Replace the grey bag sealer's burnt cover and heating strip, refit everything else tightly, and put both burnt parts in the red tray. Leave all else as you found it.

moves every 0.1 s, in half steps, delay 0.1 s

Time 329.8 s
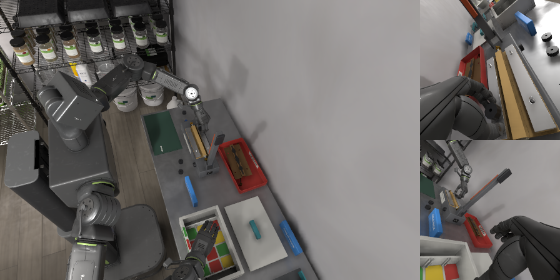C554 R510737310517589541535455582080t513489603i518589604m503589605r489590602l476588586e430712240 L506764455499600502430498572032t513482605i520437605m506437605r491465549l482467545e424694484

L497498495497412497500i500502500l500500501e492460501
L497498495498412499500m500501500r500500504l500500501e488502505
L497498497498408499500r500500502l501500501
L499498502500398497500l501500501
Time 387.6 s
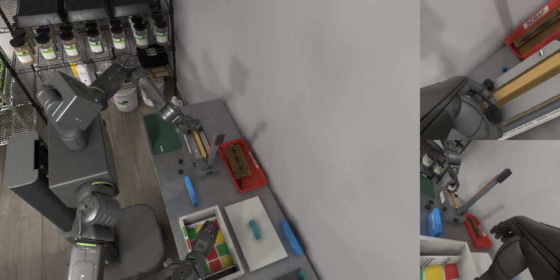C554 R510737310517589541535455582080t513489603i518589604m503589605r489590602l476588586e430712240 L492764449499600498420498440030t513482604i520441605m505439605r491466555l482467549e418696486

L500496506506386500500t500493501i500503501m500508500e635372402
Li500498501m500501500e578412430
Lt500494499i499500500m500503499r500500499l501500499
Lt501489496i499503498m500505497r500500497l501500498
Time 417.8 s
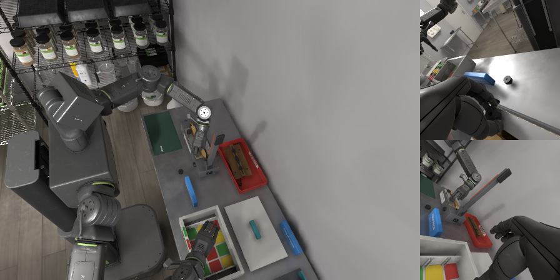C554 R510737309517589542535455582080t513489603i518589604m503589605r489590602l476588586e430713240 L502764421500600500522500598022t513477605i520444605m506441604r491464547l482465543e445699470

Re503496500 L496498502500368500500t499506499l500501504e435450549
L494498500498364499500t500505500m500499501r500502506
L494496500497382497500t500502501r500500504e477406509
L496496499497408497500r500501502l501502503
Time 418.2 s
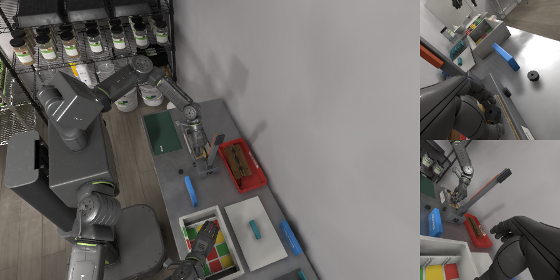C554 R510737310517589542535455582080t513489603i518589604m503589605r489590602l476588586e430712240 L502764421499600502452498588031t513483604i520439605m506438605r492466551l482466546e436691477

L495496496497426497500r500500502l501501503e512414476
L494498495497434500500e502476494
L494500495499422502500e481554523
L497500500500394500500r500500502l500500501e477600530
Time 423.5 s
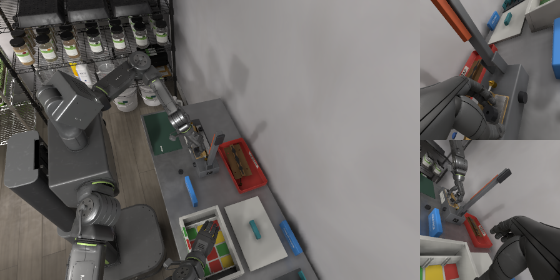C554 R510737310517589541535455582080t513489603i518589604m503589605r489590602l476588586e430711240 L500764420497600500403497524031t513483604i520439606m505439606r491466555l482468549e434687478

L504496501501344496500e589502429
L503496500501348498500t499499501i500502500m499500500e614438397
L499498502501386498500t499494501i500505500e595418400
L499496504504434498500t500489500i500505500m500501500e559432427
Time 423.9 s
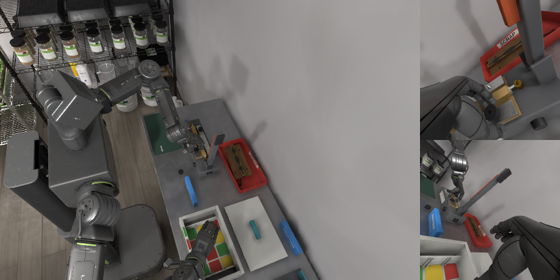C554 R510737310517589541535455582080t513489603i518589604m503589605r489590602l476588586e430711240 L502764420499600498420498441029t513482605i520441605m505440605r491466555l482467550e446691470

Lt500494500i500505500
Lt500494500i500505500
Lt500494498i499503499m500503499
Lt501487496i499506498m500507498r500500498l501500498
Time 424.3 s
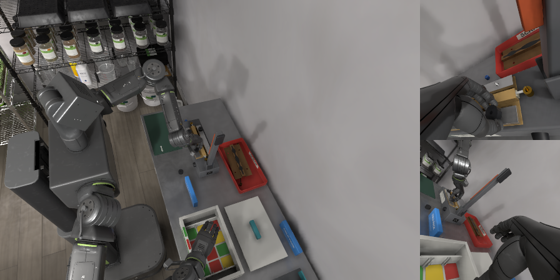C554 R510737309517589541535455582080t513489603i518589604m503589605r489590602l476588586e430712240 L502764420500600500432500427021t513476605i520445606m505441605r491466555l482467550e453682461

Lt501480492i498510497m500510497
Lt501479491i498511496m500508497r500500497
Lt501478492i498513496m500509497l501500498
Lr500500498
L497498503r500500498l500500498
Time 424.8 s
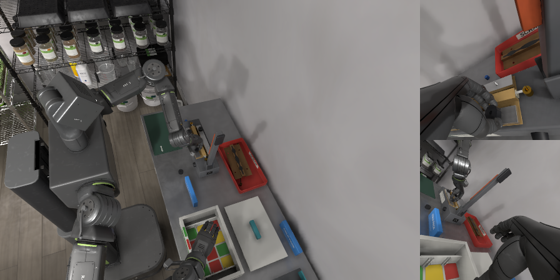C554 R510737309517589542535455582080t513489603i518589604m503589605r489590602l476588586e430712240 L502764420500600500432500427016t514474604i520445605m505444604r492466552l482467547e453682461

Li498512496r500500498l500500498
L497498503500518500500e495484503
L497498503500564500500t501478491r500499498l500499498e471474528
L496500502500610500500e440490562
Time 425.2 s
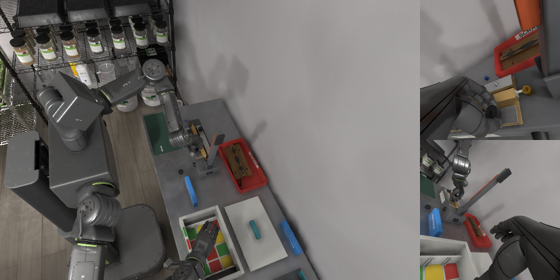C554 R510737309517589542535455582080t513489603i518589604m503589605r489590602l476588586e430712240 L502764420500600500429500430016t513474605i520446605m505444605r492467550l482467545e453682461

L495500503499642502500e411518590
L495500503500652500500r500499498l500499499e401536592
L495500503500652500500e416524571
L496500502498642499500
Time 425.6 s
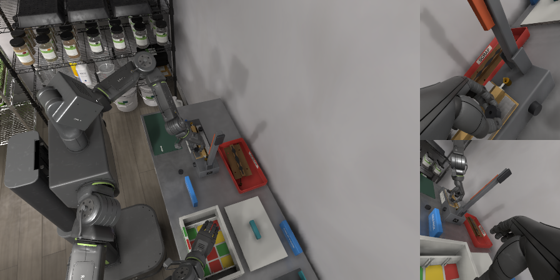C554 R510737310517589542535455582080t513489603i518589604m503589605r489590602l476588586e430712240 L501764420498600501400498500016t513473604i520446605m505444605r492465548l482466543e441682472

L496498502497616497500
L500498503495588496500e518436473
L503498503498566496500t503480492m499511496r500499500
L503498503500560497500e488554521
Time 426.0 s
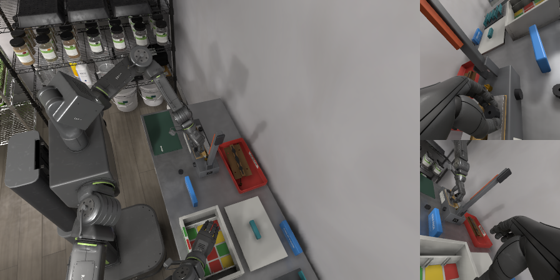C554 R510737309517589542535455582080t513489603i518589604m503589605r489590602l476588586e430712240 L501764421499600501421499561016t511473604i520446605m505443605r492465547l482465543e437676474

L502498501498566499500e473608538
L500498503499594502500t502478492i498510497m500508497
L499498504499622502500
L500498503497644500500
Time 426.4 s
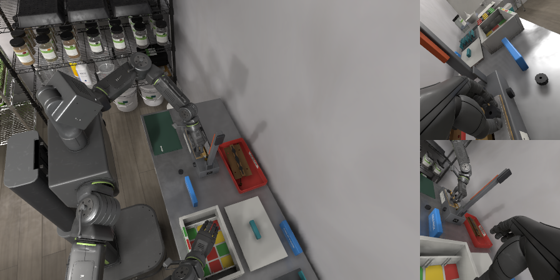C554 R510737310517589541535455582080t513489603i518589604m503589605r489590602l476588586e430712240 L502764421499600502454498589016t514474604i520446605m505445604r492464547l482465543e435688478

L500498500496640499500t500485495i499509497m500506498e572546443
L498498499496600499500t500496499i500503499m500502499
Lt500501500i500499500m500499500
Lt499501500
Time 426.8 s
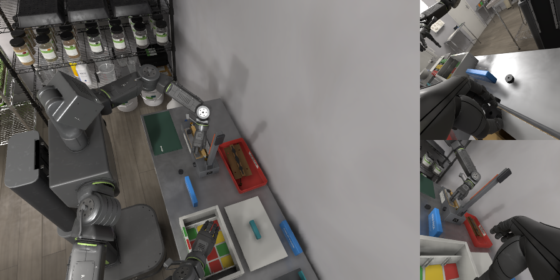C554 R510737310517589541535455582080t513489603i518589604m503589605r489590602l476588586e430712240 L502764421500600500523500597018t515476605i520445605m505445604r492464547l482465543e444698471

L497498500502492501500t499501499i500498500m500498500
L499500502502446501500t499501499i500497500m500497500
L499500502502400501500t499505499i500495500m500494500r500500501l500500501e446474546
L496498502501370498500t498506500m500496501
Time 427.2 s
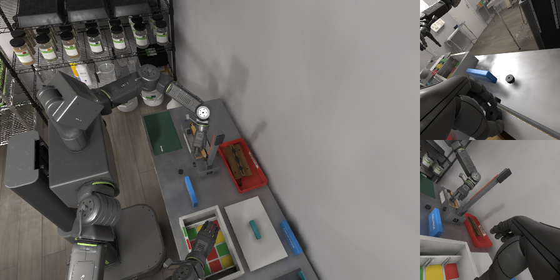C554 R510737309517589542535455582080t513489603i518589604m503589605r489590602l476588586e430712240 L502764421500600501511499599023t514478604i520442605m505442604r492464547l482465543e444698471

L495498503500362497500t499504501r500502505l500502504e449420535
L494496500497382497500m501500501r500501503l500501503
L496496499497404497500r500502504l501502503
L495496496496424499500r500501503l501501502e512416476
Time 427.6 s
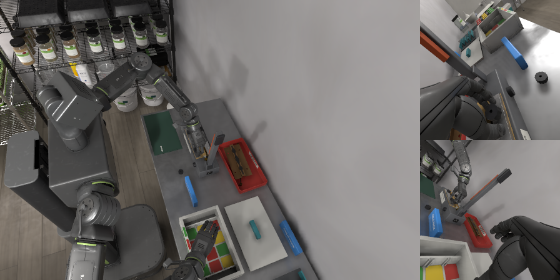C554 R510737310517589542535455582080t513489603i518589604m503589605r489590602l476588586e430712240 L502764421500600502441499581031t513483605i520439605m505439605r492466551l481467547e436687477

L495498496497432500500l501501502e500466494
L494500495497426500500r500500502e478548523
L496500499500398500500l500500501e478594529
L500496506501368498500r500500501l500500501
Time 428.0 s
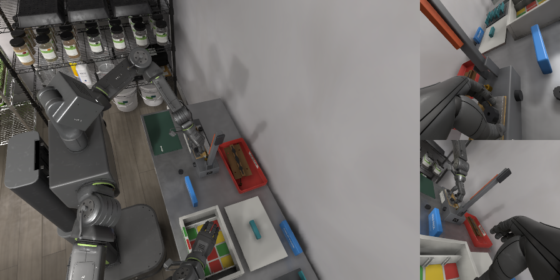C554 R510737309517589542535455582080t513489603i518589604m503589605r489590602l476588586e430712240 L501764420498600500413498550031t513483605i520439605m506439606r492467554l482468549e436680476

L505494507501350496500e537570481
L506494502501344496500e572526449
L504496501501344496500e605472410
L500498500503364497500t500494500i500505500m499500500e606432396
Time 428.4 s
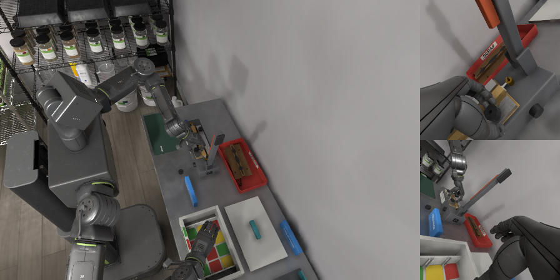C554 R510737309517589541535455582080t513489603i518589604m503589605r489590602l476588586e430712240 L501764420498600499405498469031t513483605i520439605m506440605r492467555l482468550e439693475

L499498502504410498500e578428411
Lt499493499i500504500
Lt499494500i500505500
L496498505t500495500i500501500
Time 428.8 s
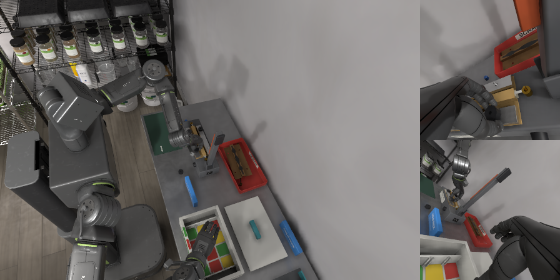C554 R510738309517589542535455582080t513489603i518589604m503589605r489590602l476588586e430712240 L502764420500600500432500427022t513476605i520444605m505440605r492467555l482468550e453683462

Lt500498499i500502499m500502499
Lt501490496i499506498m500506498r500499499l500499499
Lt501482493i498511497m500509497r500500498l501499498
Lt501479492i498512496m500509497r500500497
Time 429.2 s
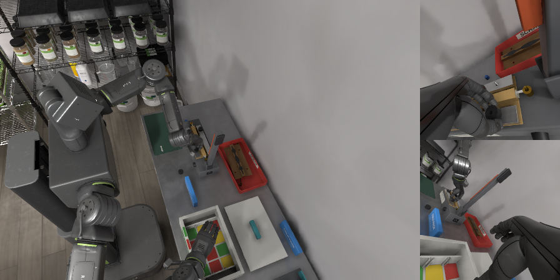C554 R510737309517589542535455582080t513489603i518589604m503589605r489590602l476588586e430712240 L502764420500600500432500427018t513475604i520445605m505443604r492466554l482467549e453683461

Li498512496l501500498
Lr500500498l500500498
Lr500500498l500500498
L497498503500502500500r500500498l500500498
L497498503500536500500e488474508
L497498503500584500500r500500498l500500498
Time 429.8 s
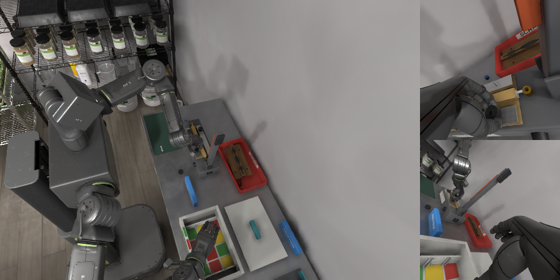C554 R510737309517589542535455582080t513489603i518589604m503589605r489590602l476588586e430712240 L502764420499600500431500427016t514474604i520446605m505444604r492466550l483467545e453683461

L495498503500626500500e427496574
L495498503500646500500e404524594
L496498505498652499500r499499499l500499499e406536586
L495500503497652500500e429504555
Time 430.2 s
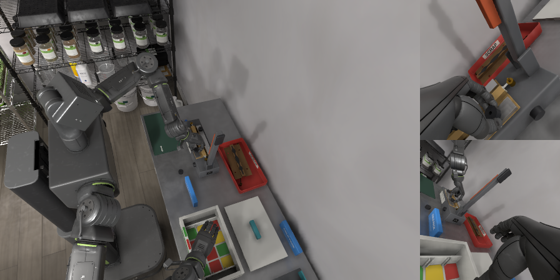C554 R510737309517589542535455582080t513489603i518589604m503589605r489590602l476588586e430712240 L501764420498600501401498486016t513474604i520446605m505444604r492467549l482467544e444681470

L496498502497632497500
L496498502497604497500e507434480
L500496503498576496500m500509497r500499499l500499500e517454477
L503496503498562496500
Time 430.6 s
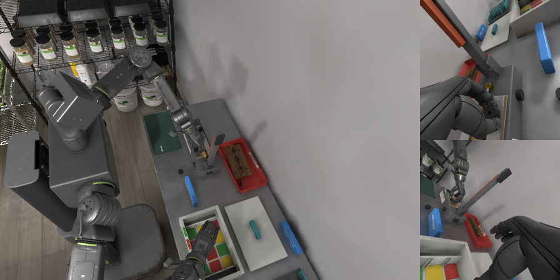C554 R510737310517589541535455582080t513489603i518589604m503589605r489590602l476588586e430712240 L501764421498600501417498556016t511473604i520446605m505443604r491466548l482466543e437678475

L503498503498558496500e481574529
L502498501498576499500e476614535
L500498503500606500500
L500498503499634502500
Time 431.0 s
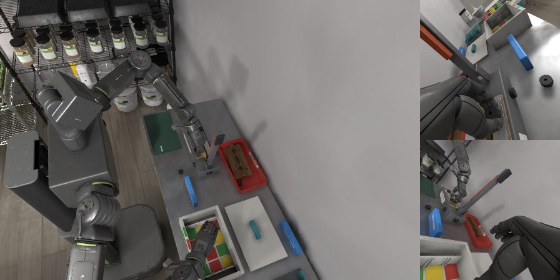C554 R510737310517589541535455582080t513489603i518589604m503589605r489590602l476588586e430712240 L501764421500600501444499583016t513474604i520446605m505445604r491465547l482465543e435685477

L500498503497650500500e565566451
L500498500494626500500t500489497i499506499m500504499
L500496500497580500500t499500500i500500501m500501500
Lt500501500i500499500m500499500
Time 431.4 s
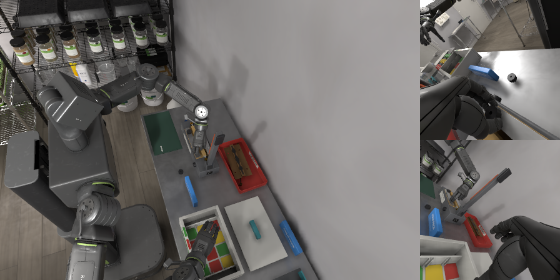C554 R510737309517589541535455582080t513489603i518589604m503589605r489590602l476588586e430712240 L502764421500600500518500598017t514475604i520446605m505445604r491465547l482465543e443698472

L497498500t499501500i500498500m500498500
L497500500501474498500t499501499i500498499m500497499e487492512
L497500500500426500500t499502500i500497500m500497500
L496500502500384500500t499505500i500496500m500496501r500501503l500500501e438464552
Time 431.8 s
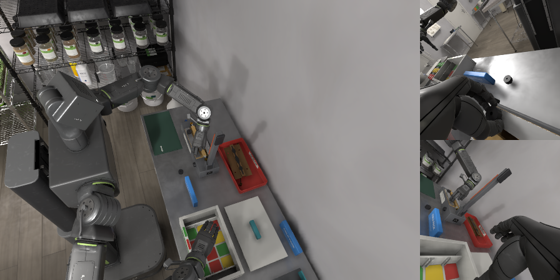C554 R510737309517589542535455582080t513489603i518589604m503589605r489590602l476588586e430712240 L502764421500600500519500598022t514478604i520443605m505442604r491465547l482465543e445699470

L495498503500364500500t498506500m500498501l500502504
L494496500498368499500t499504500i500498500m500499501r500502504l500501503e461414525
L497496497497392497500i500499500r500500505l501502503
L497496497497414497500r500500504l501501503e512400476
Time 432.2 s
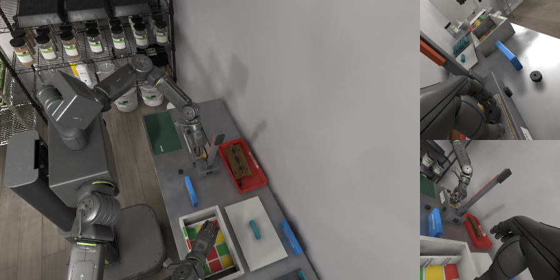C554 R510737310517589541535455582080t513489603i518589604m503589605r489590602l476588586e430711240 L502764421499600502448498585031t513483604i520440605m505439605r492467551l482466546e436690477

L495496496498430499500e512436479
L494498498497434500500r500500502e490494505
L493500496499414502500l500500501e473572529
L499498502500384500500l500500501
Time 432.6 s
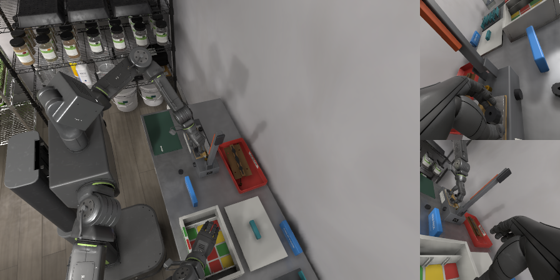C554 R510737309517589542535455582080t513489603i518589604m503589605r489590602l476588586e430712240 L501764420499600501418498557031t513483604i520439605m505439605r492466555l482467549e437678475

L503494505501358496500
L506494505502346494500e554554467
Re500492500 L504496501501344496500m499499500e588504433
L501498498500348497500t500499500i500501500m499500500e611446400
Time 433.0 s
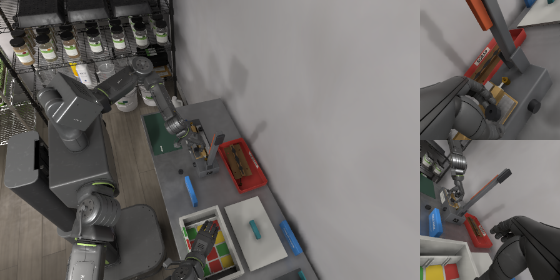C554 R510737309517589541535455582080t513489603i518589604m503589605r489590602l476588586e430712239 L501764421498600500402498482031t513483604i520439605m505440605r492466556l482467550e437693477

L500498500503382497500t500493500i500505500m500506500e598424397
L499496502504430498500t500489500i500505500m500510500
Lt500493500i500505500m500505500e528464461
Li500505500m500499500
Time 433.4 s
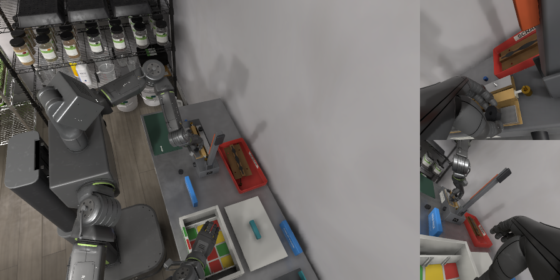C554 R511738309517589542535455582080t513489603i518589604m503589605r489590602l476588586e430712240 L502764420500600500431500428019t513476604i520444605m505443606r492466556l482467550e452684462

Lt500497499i500502499m500505498
L496500502t501488496i499506498m500509497r500500498l500499499
Lt501480492i498510496m500513495l501500498
Lt501480492r500500497l501500498
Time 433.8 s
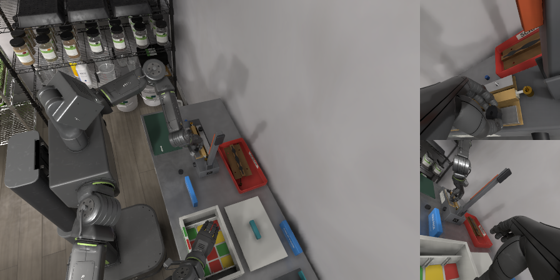C554 R510737309517589541535455582080t513489603i518589604m503589605r489590602l476588586e430711240 L502764420500600500432500427017t513474604i520446605m505444606r492466555l482467549e453682461

Lt500486495i498507498m499510496l501500498
Lr500500498l501500498
Lt501484495i499508498m499511496r500500498l500500498
Lt501483494i499509497r500500498l500500498
L496498502500514500500t501481493i499510497m500512495r500500498l500500498e495488503
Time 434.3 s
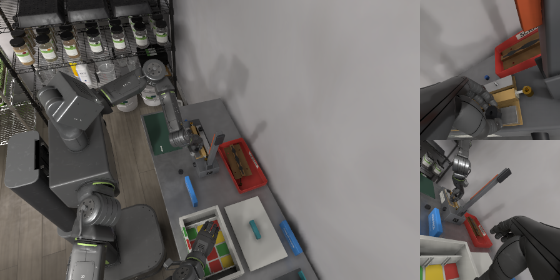C554 R510737309517589542535455582080t513489603i518589604m503589605r489590602l476588586e430711240 L502764420500600500432500427016t513474604i520446605m505444605r492466552l483467546e453682461

L497498503500558500500r500500498e474474525
L496498502500606500500i498509497r500500498l500499498e442488559
L496498502500638500500t499486495i499506498m500508497r500499498e411516592
L495500503500650500500t499484495i499507498m500509497e404532592
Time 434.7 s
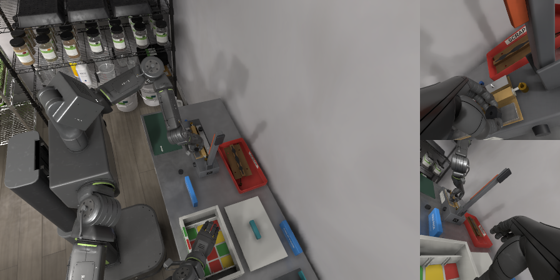C554 R510737309517589542535455582080t513489603i518589604m503589605r489590602l476588586e430712240 L502764420499600500415499447016t514474604i520447605m505445605r492467549l482467544e450680464

L495500503499652502500t500482493i499509497m500510496l500499499e414526574
L493500502498644499500t500481493m500511496r499499499
L496500502497618497500i498510497m499512495
L499498502495590496500r500499499e519436471
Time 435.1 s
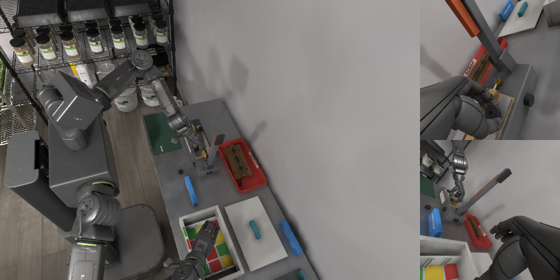C554 R510737310517589542535455582080t513489603i518589604m503589605r489590602l476588586e430712240 L501764421497600501404497529016t513473604i520446605m506444605r492466548l482465543e436683476

L500498503498568496500r500499499
L502498501500560497500e491548516
L502498501498564499500
L499498504499590502500e483630530
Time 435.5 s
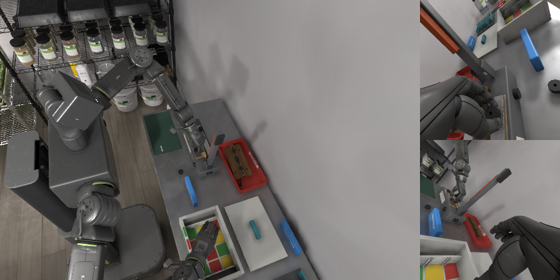C554 R510737309517589542535455582080t513489603i518589604m503589605r489590602l476588586e430712240 L502764421500600501428499570016t513474604i520447605m504445605r492464547l482465542e437677474

L499498504499620502500
L499498504497642500500e546586468
L499498502496644499500t499485495i499507498m500508497e572544443
L500498500496604499500t500495498i500503499m500503499
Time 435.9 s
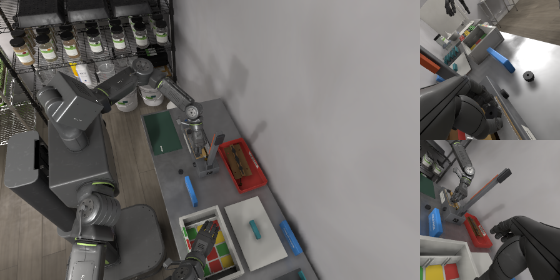C554 R510737309517589541535455582080t513489603i518589604m503589605r489590602l476588586e430712239 L502764421499600502481498598016t514474604i520446605m504445605r492464547l482465542e438696476

L500498500498558499500t500501500i500499500m500499500
Lt500501500
L497498500503496500500t499501500i500498500m500498500
L497500500503450500500t499502500i500498500m500498500
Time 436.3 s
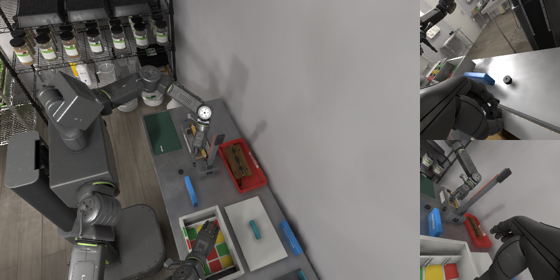C554 R510737309517589541535455582080t513489603i518589604m503589605r489590602l476588586e430712240 L502764421500600500526500596019t515476604i520445605m504444605r492464547l482465542e445699470

L497500503500404500500t498505500i500495500m500495500r500501501l500500501e444474547
L497500503500372500500t498506500r500502503l500501503
L495498503498362499500m501497500r500501505l500502505
L494496498498378499500t499502500l500501503e473410514
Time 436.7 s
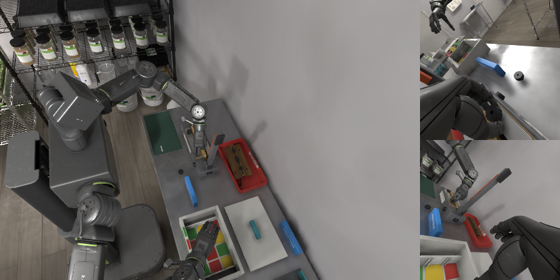C554 R510737309517589542535455582080t513489603i518589604m503589605r489590602l476588586e430712240 L502764421499600502485498599028t514481604i520441605m504440605r492465548l482466543e439695475

L495494496497402497500i500499500r500500502
L495496496497424497500r500500503l501500501e514404475
L494498498497432500500e503460490
L494500495499428502500l500500501e482536519
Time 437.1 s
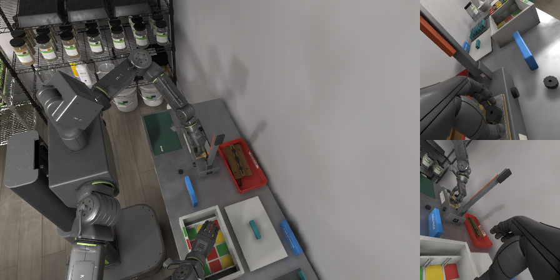C554 R510737309517589542535455582080t513489603i518589604m503589605r489590602l476588586e430711240 L502764421500600501429499571031t513483604i520439605m505439605r492466552l482467547e437680476

L496500499500400500500r500500502l500500501e473594532
L502498504500372497500l500500501
Re502506501 L505494507501350496500l500500501e531572485
L506494502501344496500l500500501e573530451
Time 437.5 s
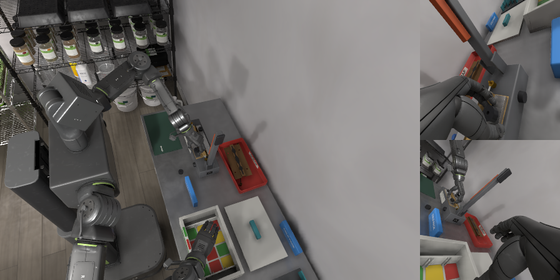C554 R510737310517589541535455582080t513489603i518589604m503589605r489590602l476588586e430712239 L500765420497600500404497526031t513483604i520439605m505439605r492466555l482467548e434689478

L504496501503344497500e602474416
L501498498503362497500t500497500i500503500l501500501e609432393
L499498502503406497500t500491500i500508500e579428413
L499496504504452498500t500497500i500499500m500502500
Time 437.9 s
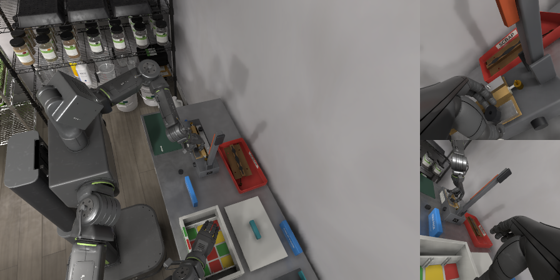C554 R510737310517589541535455582080t513489603i518589604m503589605r489590602l476588586e430712240 L502764420499600498418498443029t513482604i520441605m505439605r492466555l482467549e448689468

Lt501491498i499503499m500507498r500500499l500500499e516472475
Lt501484495i499507498m500512497r500500497l500500498
Lt502480493i499510497m500512496
Lt501482494i499509498l501500498
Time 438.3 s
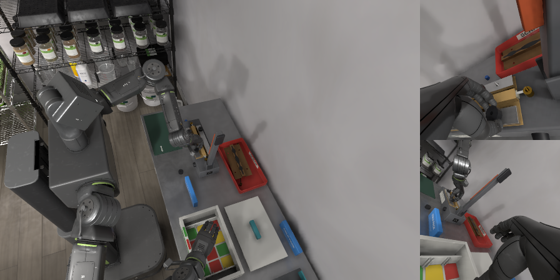C554 R510737309517589541535455582080t513489603i518589604m503589605r489590602l476588586e430712240 L502764420500600500432500427018t514475603i520445604m505444604r492466554l482467549e453682461

Lt501482494m499509497r500500498l501500498
Lr500500498
Lr500500498l500500498
hold
Lt501481493r500500498l500500498
hold
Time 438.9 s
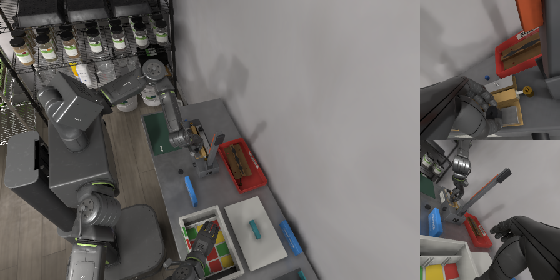C554 R510737309517589542535455582080t513489603i518589604m503589605r489590602l476588586e430712240 L502764420500600500432500427016t514475604i520446605m505445604r492466550l482467545e453682461

L496500502500526500500e491484508
L496500502500574500500r500499498l500499499
L496500502499618502500e432494571
L495500503499644502500e408520593
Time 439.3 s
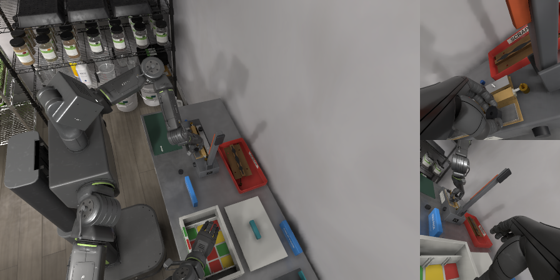C554 R510737309517589542535455582080t513489603i518589604m503589605r489590602l476588586e430712240 L502764420499600500417500444016t514474604i520446605m505445604r492466548l482466544e452680462

L495500503498650499500e405534587
L495502503498652499500e423516563
L496502502498638499500t499482493i499509497r499499499l500499499
L497500500497610497500e504440483
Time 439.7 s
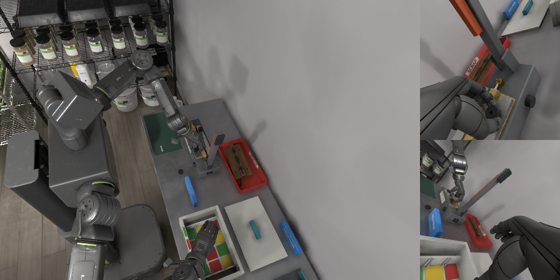C554 R510737310517589541535455582080t513489603i518589604m503589605r489590602l476588586e430712240 L501764421498600501403497526016t514473603i520445605m505444604r492465548l482466543e437683476

L500498503498582496500e520450473
L503498503498564496500
L502498501500560497500e484566525
L502500501498570499500e475614536
